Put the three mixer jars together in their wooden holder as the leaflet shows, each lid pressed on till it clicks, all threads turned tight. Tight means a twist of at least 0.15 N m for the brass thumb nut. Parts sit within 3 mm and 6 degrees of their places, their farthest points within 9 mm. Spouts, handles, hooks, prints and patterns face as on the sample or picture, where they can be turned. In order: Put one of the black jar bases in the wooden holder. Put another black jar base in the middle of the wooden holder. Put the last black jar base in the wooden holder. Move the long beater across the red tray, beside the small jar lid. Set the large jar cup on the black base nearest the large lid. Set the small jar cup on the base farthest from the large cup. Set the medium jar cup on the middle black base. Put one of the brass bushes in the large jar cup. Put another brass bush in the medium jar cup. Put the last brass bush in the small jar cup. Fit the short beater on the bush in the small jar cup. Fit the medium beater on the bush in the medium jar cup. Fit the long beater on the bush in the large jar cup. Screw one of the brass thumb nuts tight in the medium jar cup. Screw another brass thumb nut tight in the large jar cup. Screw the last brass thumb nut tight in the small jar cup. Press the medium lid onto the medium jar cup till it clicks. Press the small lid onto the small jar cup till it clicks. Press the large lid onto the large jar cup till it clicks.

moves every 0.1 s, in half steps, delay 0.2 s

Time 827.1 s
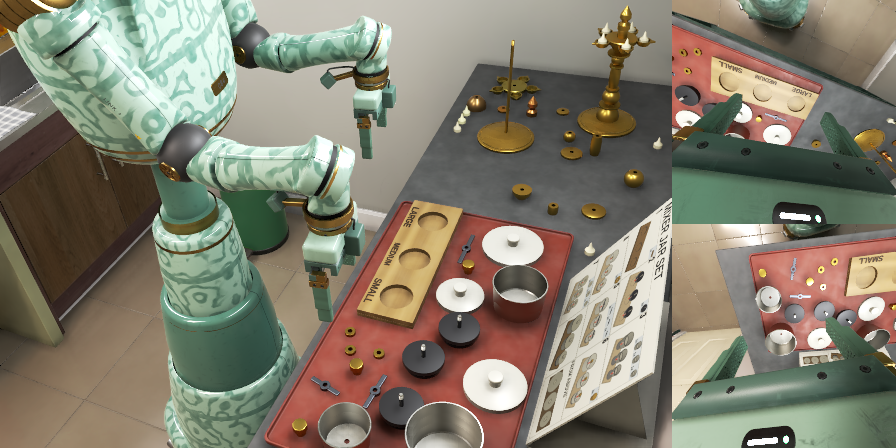C539 R484680433500600500530500596110e428641476 L503690549501600500529500596110e441650586

hold
L502498498
L511490494499504496500
L527478485496508489500e527496518
L543462478493514482500e548490534
L554450472492520480500e565482543
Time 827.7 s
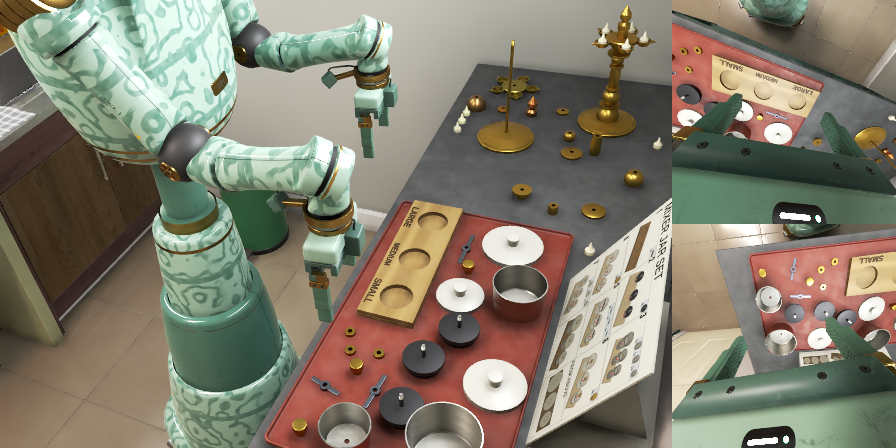C539 R484680433500600500530500596110e428641476 L505689548503600499531500595110e442649586

L559442469492526478500e580472550
L558440473494528476500e590460560
L552444484496530479500e596444574
L542452502501530484500e598428584
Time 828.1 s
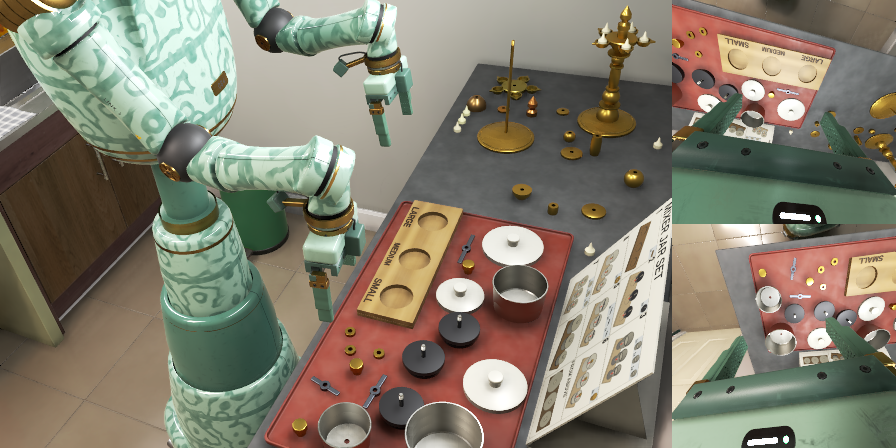C539 R484680433500600500530500596110e428641476 L516679543517598493545499589110e455646594

L533466529506526491500e592414591
L527478558509520498500e581402597
L521488590509510504500e565390604
L514494617512500511500e547386605
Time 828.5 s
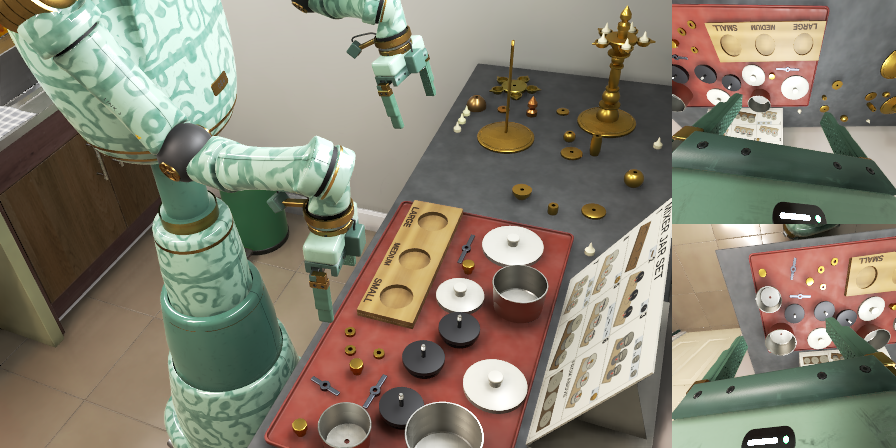C539 R484680433500600500530500596110e428641476 L525670547525596492562490578110e478627615

R498498502 L506496636511490516500e525388603
L500496649508480520500e507390599
L492494647504472519500e488400593
L483492639502466519500e476414581
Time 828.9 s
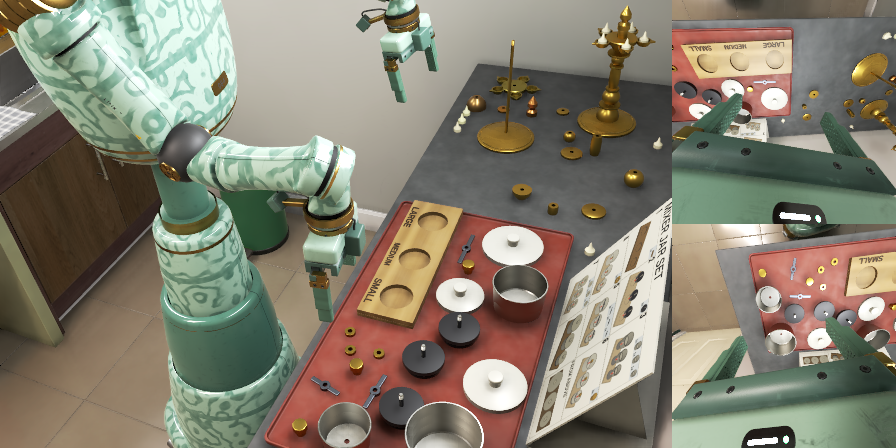C539 R484680433500600500529500596110e428642476 L527669573516599501559490580110e484604636

L476492622499466518500e468432569
L475494599495468515500e467446557
L475494577496472511500e469458545
L480494551497478507500e476474530
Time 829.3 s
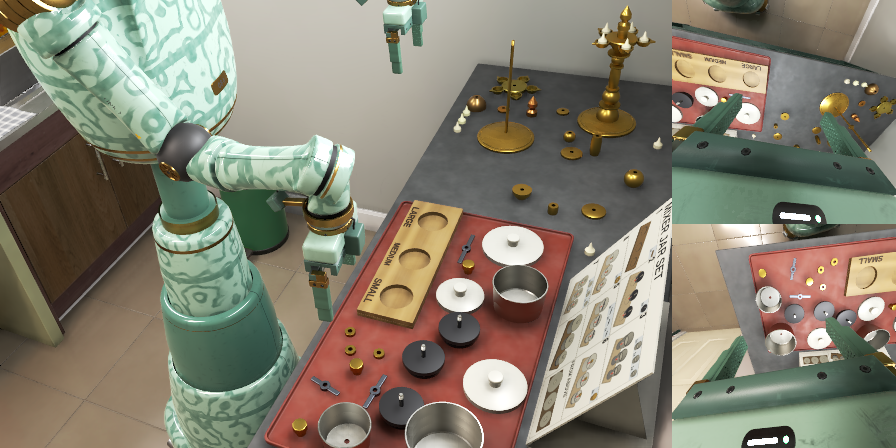C539 R484680433500600500530500596110e428641476 L523668597505600502542496591110e480592649

L488498528497486506500e484488517
L495500513e495490507
Le502496498
hold
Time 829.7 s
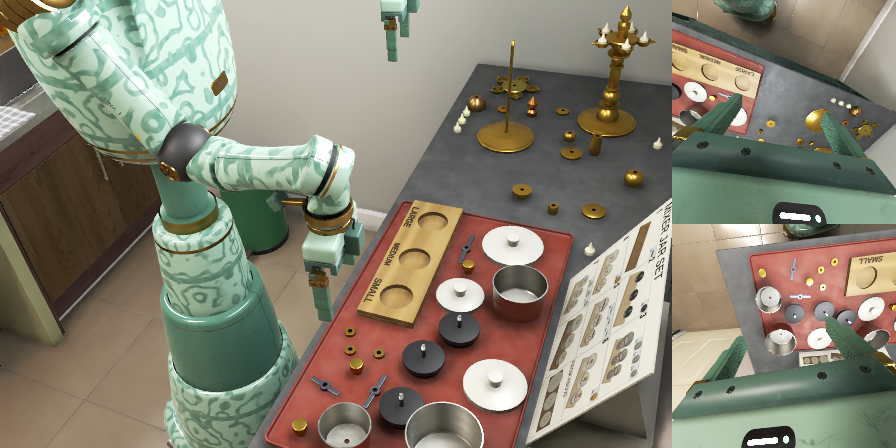C539 R484680433500600500530500596110e428641476 L520667606500600500529500596110e474585656

L498498498
hold
R501498496498498500500
R502492488492492500500
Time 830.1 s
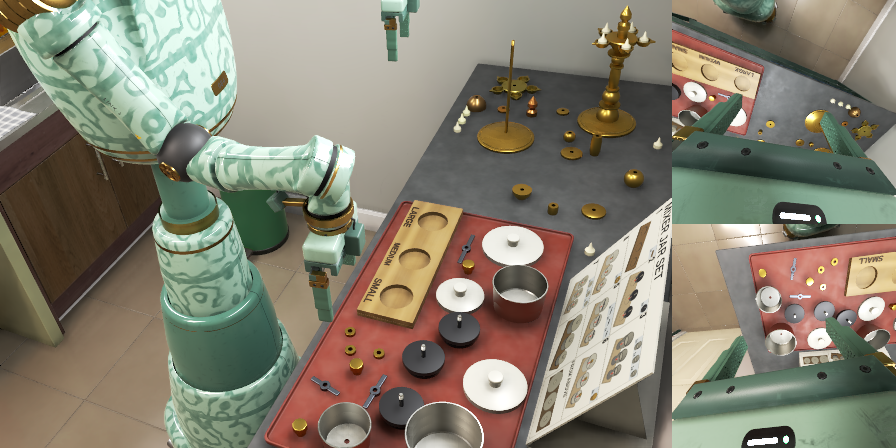C539 R484680433500600500530500596110e428641476 L520667606500600500529500596110e475585656

R505486476484484501500e492504480
R509480465475476501500e484506466
R513474456467468502500e479504459
R515470452460458505500e477502453
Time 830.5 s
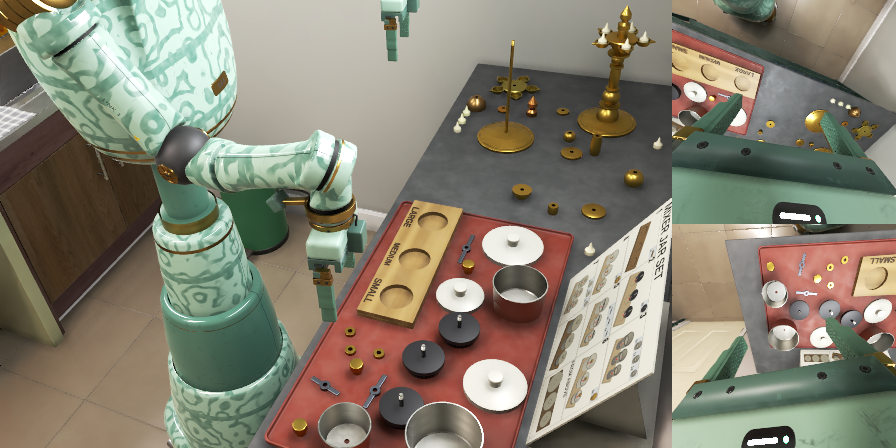C539 R485677429500599489519510598110e426642472 L520667606500600500529500596110e475585656

R515470454455450510500e472502446
R516472460452444515500e467502441
R516478469449438519500e462498435
R515488476449432523500e454494432
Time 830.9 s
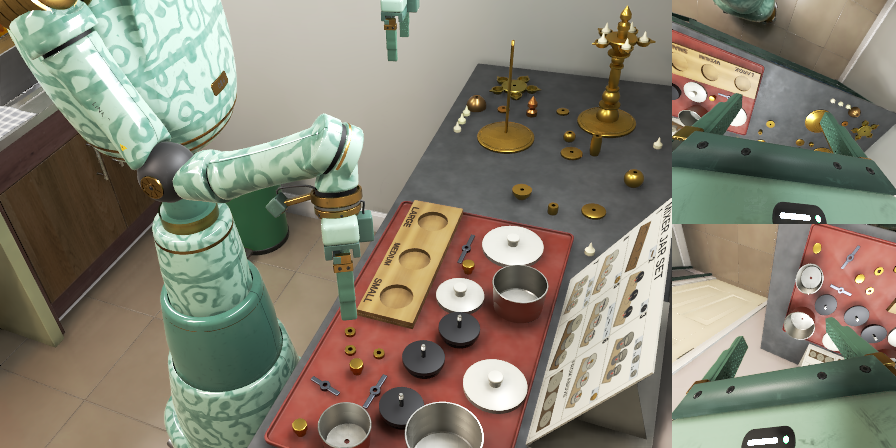C539 R488672420502593463490537593110e423642465 L520667606500600500529500596110e475585656

R510496478444426528500e447490428
R509494475435416532500e441484425
R515486476424406536500e434478422
R520482490419400537500e432470422
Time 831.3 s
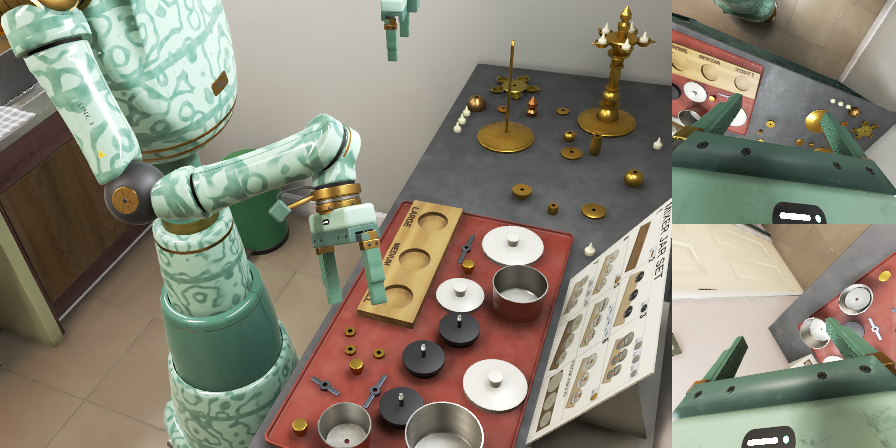C539 R491669415513573433442561554110e414641451 L520667606500600500529500596110e475585656

R516492511423400538500e431464425
R499512528429404541500e431460434
R475532532436414545500e434458442
R458548528446428547500e441458450
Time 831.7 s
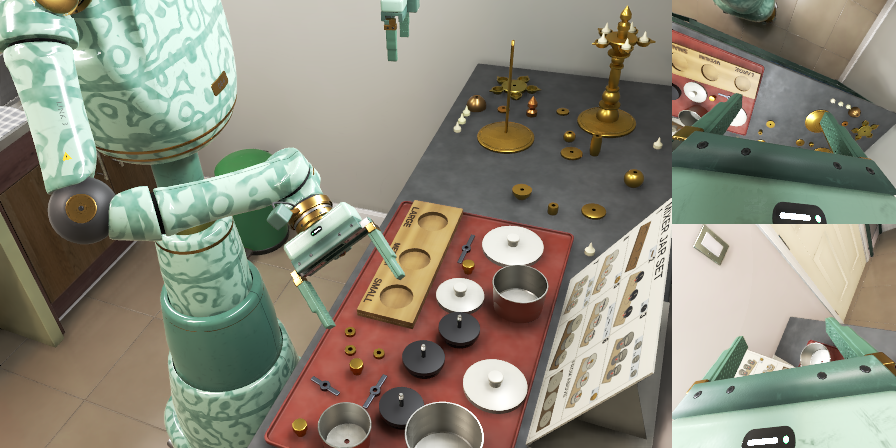C539 R495667414551540423417546469110e401635435 L520667606500600500529500596110e475585656

R451550519457444541500
R457542510468458530500
R468528506480474520500
R485512503490488510500
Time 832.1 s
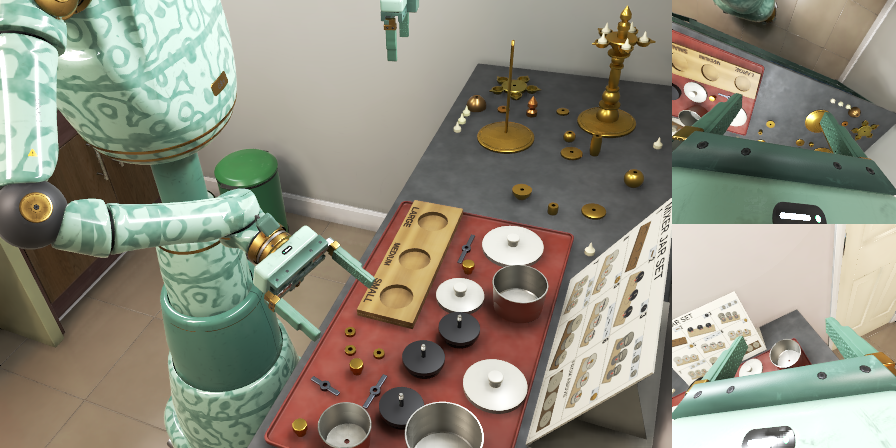C539 R485678419574534442439498421110e387626423 L520667606500600500529500596110e475585656

R496502501
hold
hold
hold
hold
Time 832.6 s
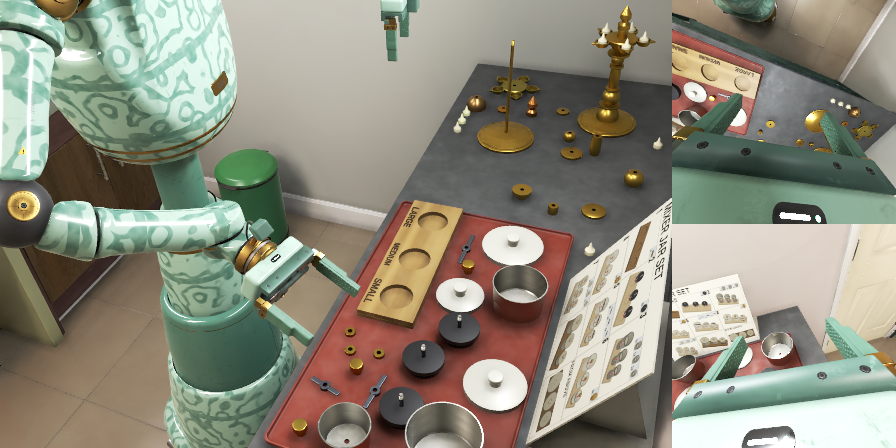C539 R483680420576535445444492418110e385625422 L520667606500600500529500596110e475585656

hold
R504498503500498500500
R514494511496492499500
R526488521492482498500
R539482532490472500500
R551476542486464499500
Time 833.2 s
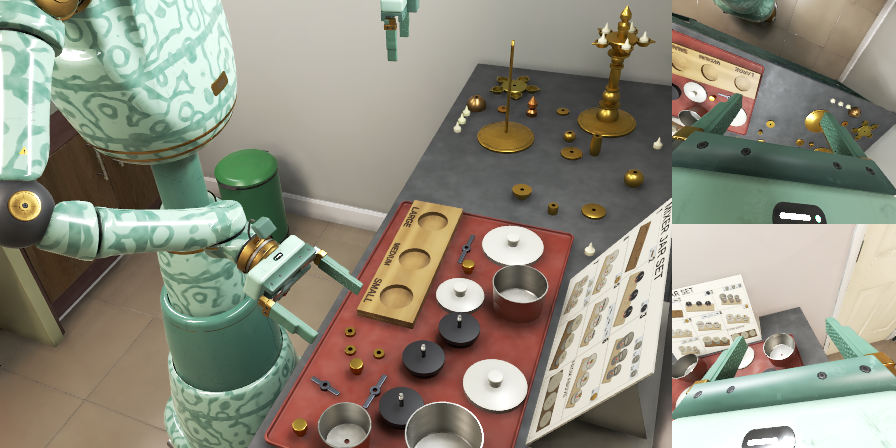C539 R485679421578534447447491416110e386625422 L520667606500600500529500596110e475585656

R558472556482458499500
R562470569476450499500
R562470581471442501500
R557472593467434500500e534484490
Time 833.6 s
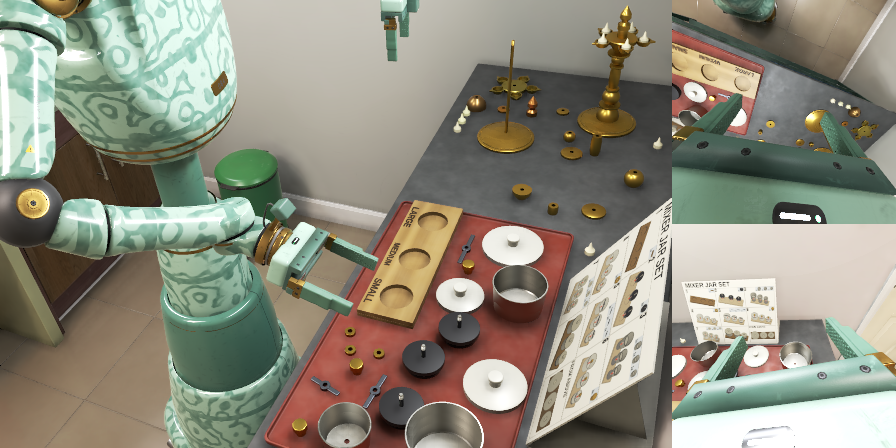C539 R496674431590528466470480407110e389624422 L520667606500600500529500596110e475585656

R550474601463428501500
R539480605457426502500
R524490607453422503500
R506500603448420504500
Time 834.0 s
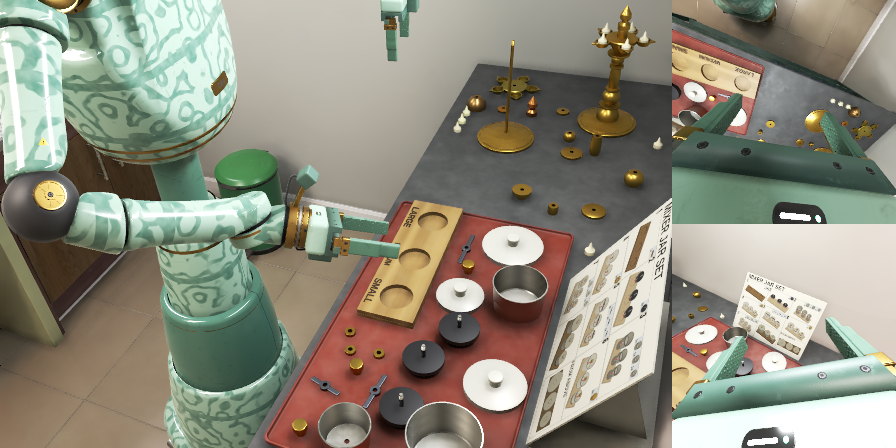C539 R507668450597525504515456411110e396622420 L520667606500600500529500596110e475585656

R490510592446418506500
R476522571444420507500
R466532550439420509500
R456538528437422510500
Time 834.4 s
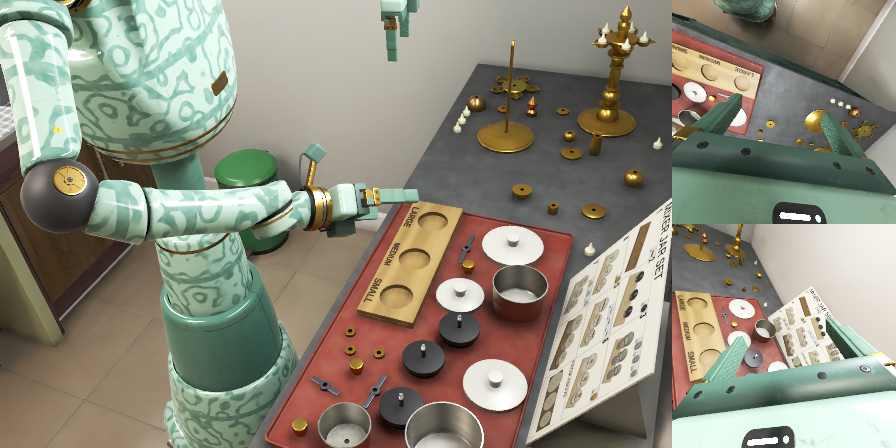C539 R508669470582537543556431453110e404617419 L520667606500600500529500596110e475585656

R451540503437426512500
R449540478436430514500
R450538454438434514500
R453530436440438517500e527472497
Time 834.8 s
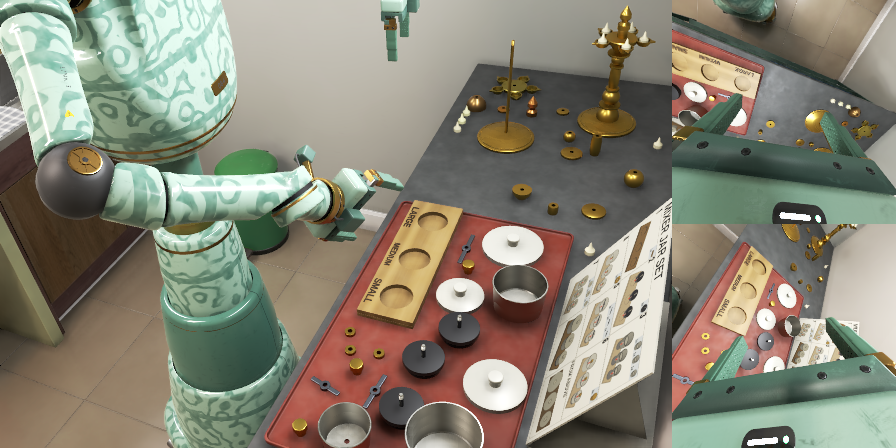C539 R500677475550566556568430522110e411611417 L520667606500600500529500596110e475585656

R460520423442444517500e525474499
R465510416446452518500
R470502413450458517500
R476494414454464516500
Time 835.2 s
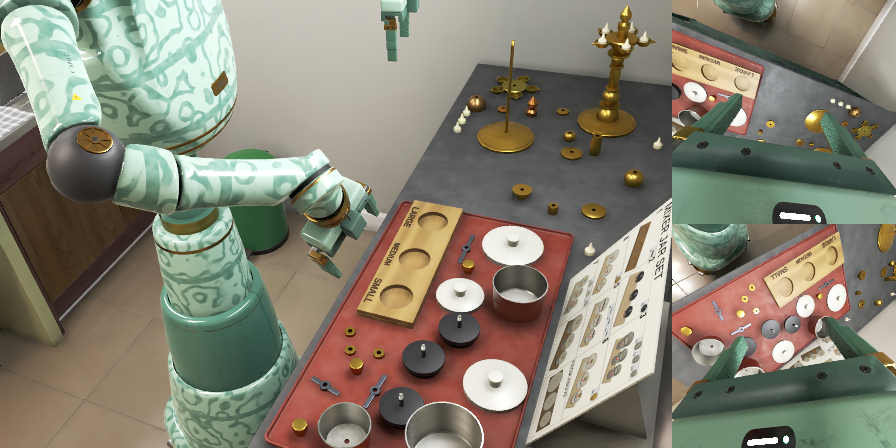C539 R491683461521590538554457573110e417605417 L520667606500600500529500596110e475585656

R483488421460470515500
R486486434467476512500
R490486449474482509500
R493488464482488509500
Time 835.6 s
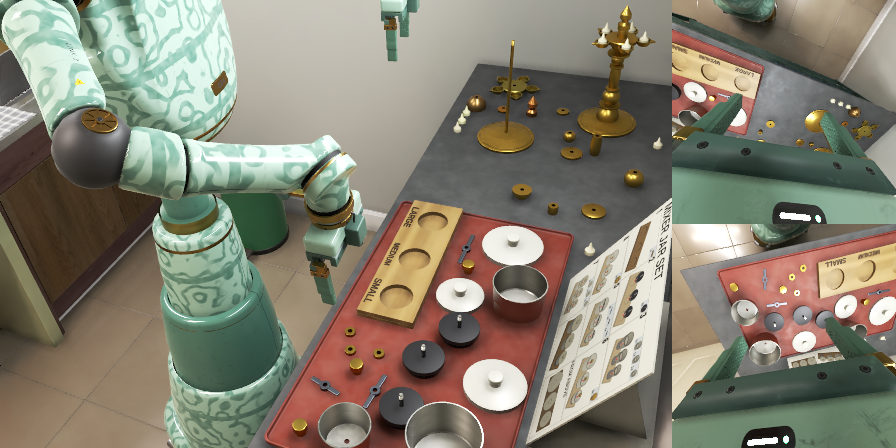C539 R487682444505599511536488592110e421599416 L520667606500600500529500596110e475585656

R496492479489494506500
hold
hold
hold
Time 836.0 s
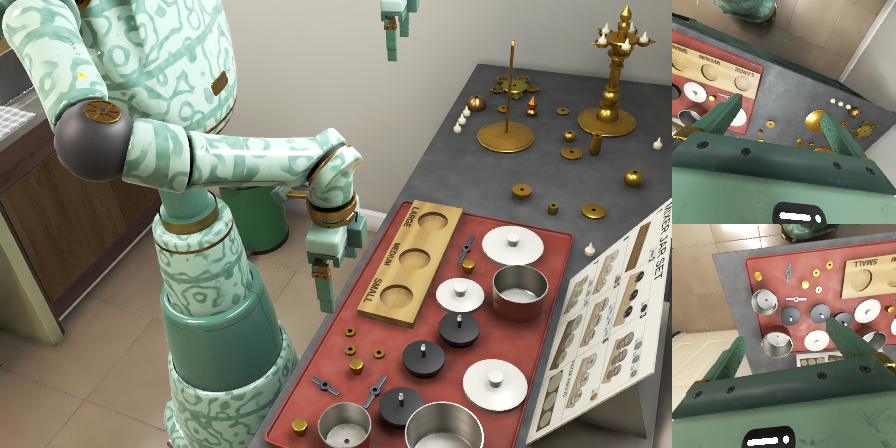C539 R485680438500600500529500596110e422597416 L520667606500600500529500596110e475585656

B501503500
B503511501
B505522502
B507533503
B510542504
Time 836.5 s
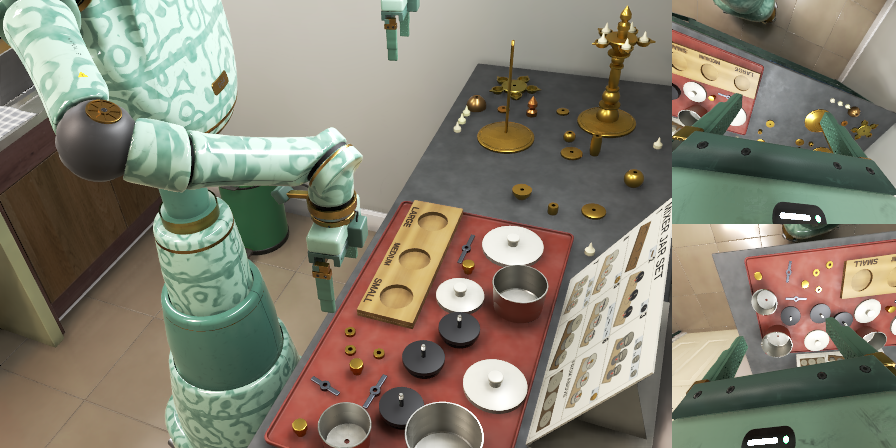C539 R486680439500600500529500596110e424597418 L520667607500600500529500596110e475585657

B512549505
B513554505
B513556505
B513555505
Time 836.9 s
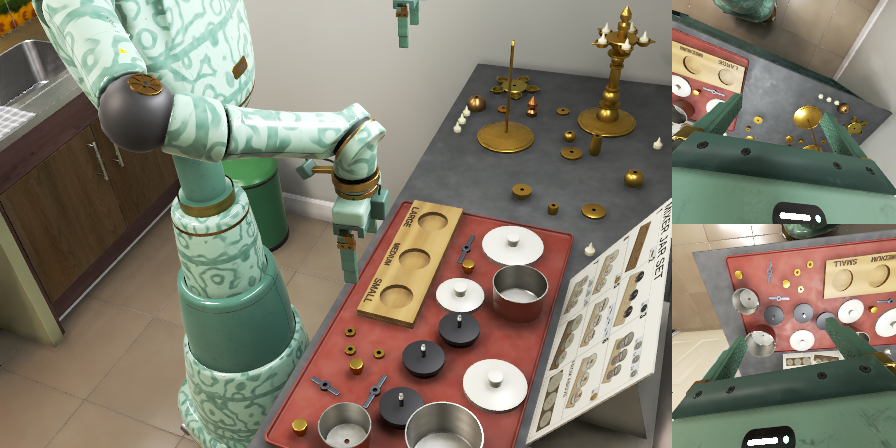C539 R496680455500600500528500596110e433597433 L528667624500600500528500596110e482585673

B512552505
B510546504
B509538503
B507529502
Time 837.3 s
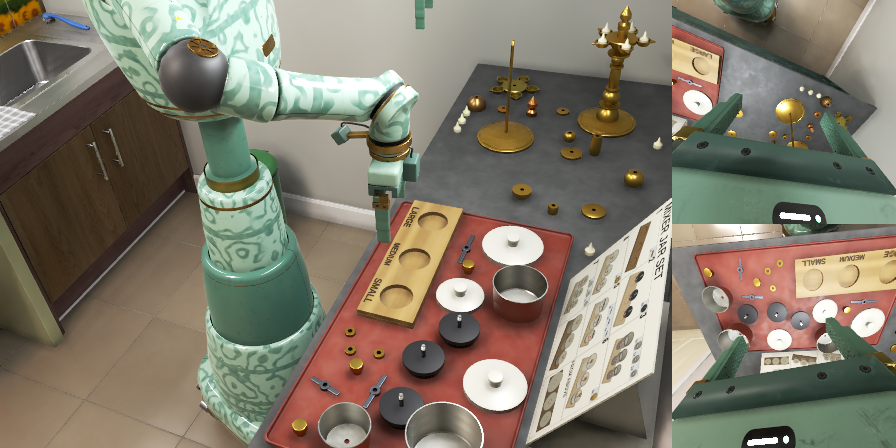C539 R510680480500600500527501596110e449597458 L540668649500600500526500597110e494585699

B504518502
hold
hold
hold
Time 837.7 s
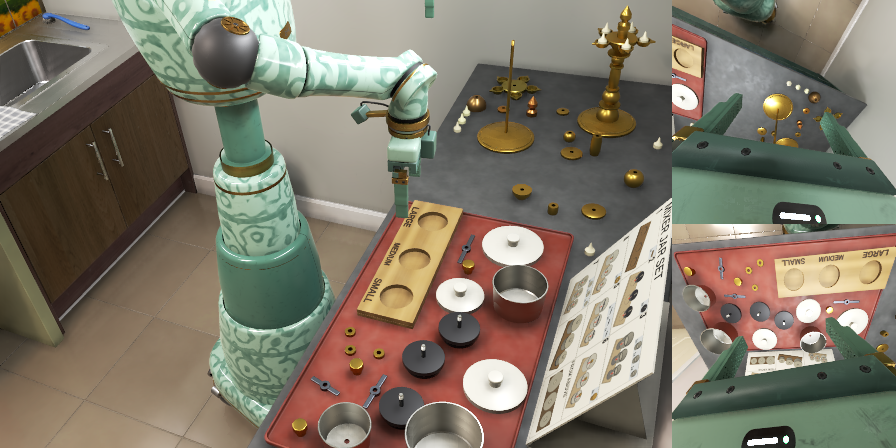C539 R516680490500600499526501597110e454597465 L545668659500600499525501597110e497585707

hold
hold
hold
hold
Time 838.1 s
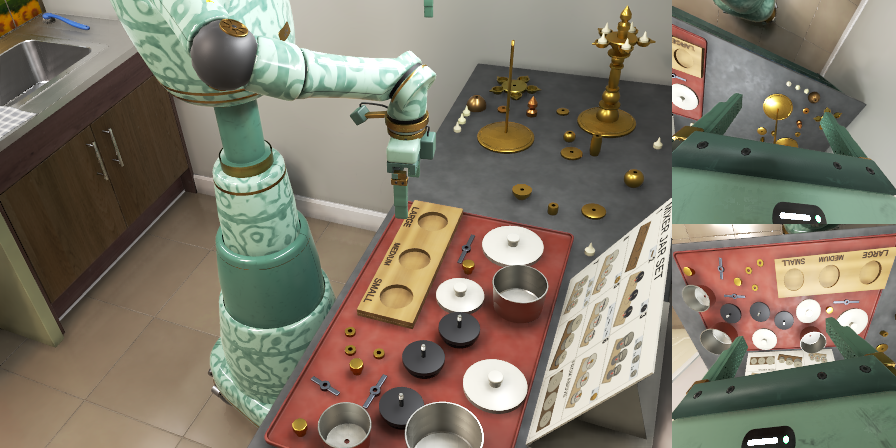C539 R515680489500600500526500597110e454597465 L544667658500600500525500597110e497585707

hold
hold
hold
hold
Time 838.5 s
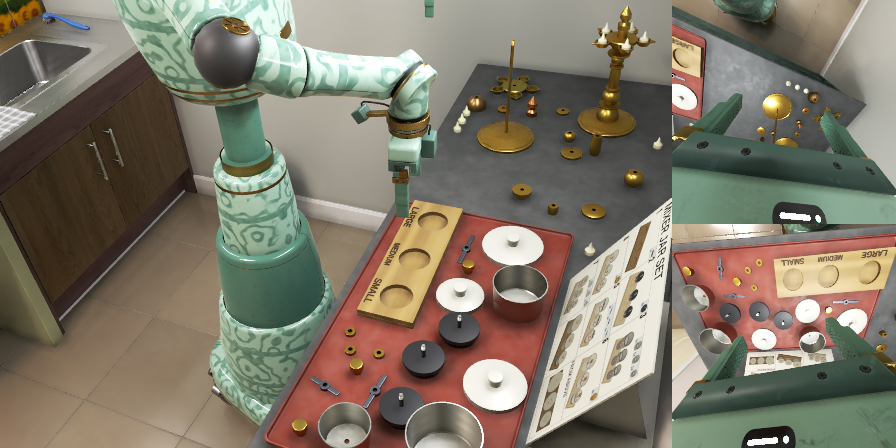C539 R516680489500600500526500597110e454597465 L544667659500600500525500597110e497585707

R500498502e498504498 Le498504502
Re499506496 Le497508504
L498496500
Re497508495 Le497512504
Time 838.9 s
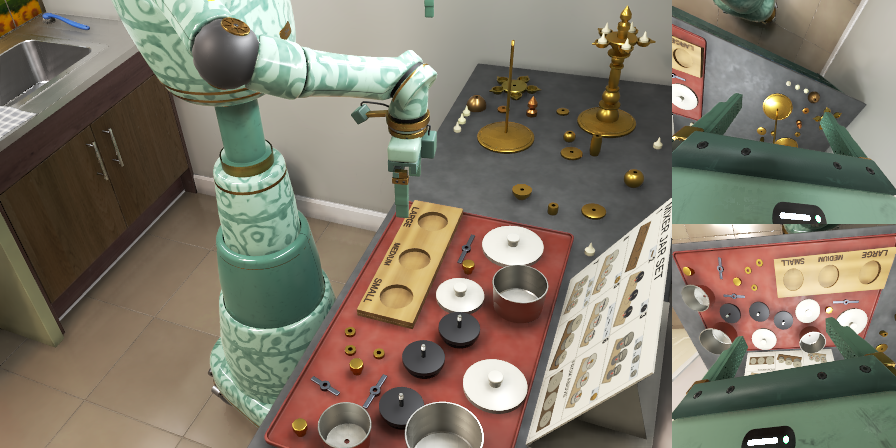C539 R516680489500600500526500597110e454597465 L544667659500600500525500597110e497585707

Re497512495 Le495516505
Re495516493 Le495520505
Re497514493 Le497518506
R500498500e497516493 Le497522506
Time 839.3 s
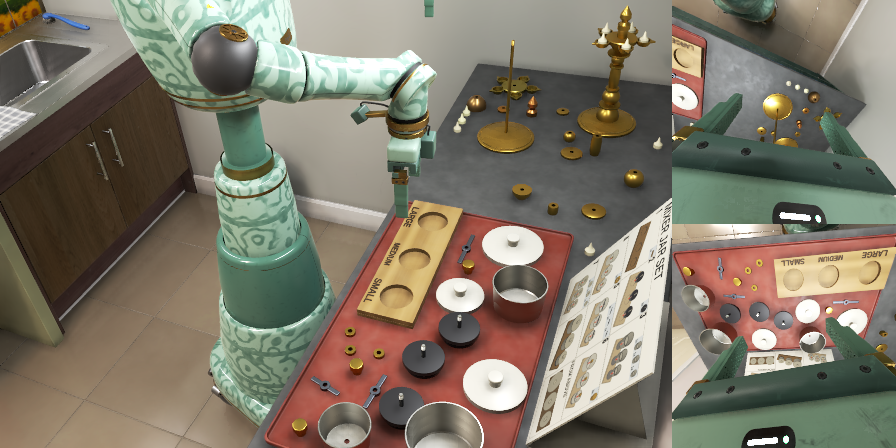C539 R516680489500600500526500597110e453599464 L544667659500600500525500597110e497588708

Re497518493 Le497522506
Re495520493 Le495524505
Re495520493 L500498500e495528505
Re497520493 Le497530506
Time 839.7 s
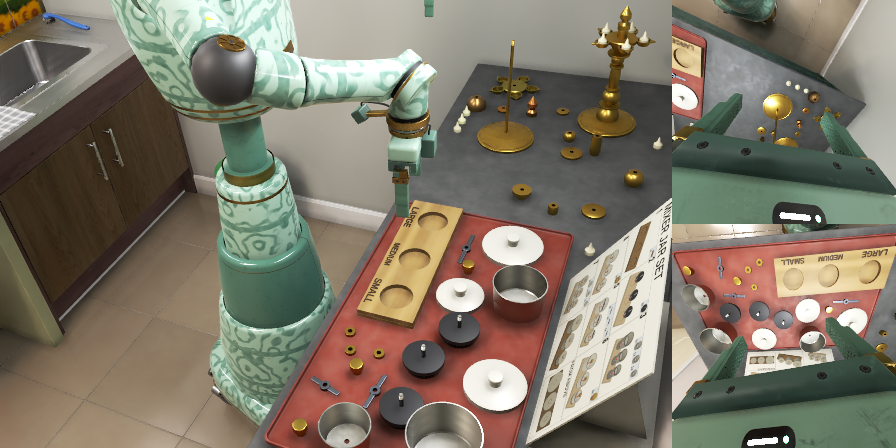C539 R516680489500600500526500597110e452602463 L544667659500600500525500597110e496592709

Re497522493 Le497530504
Re497524493 Le497530504
Re497524493 Le497532504
Re497526493 Le497534504
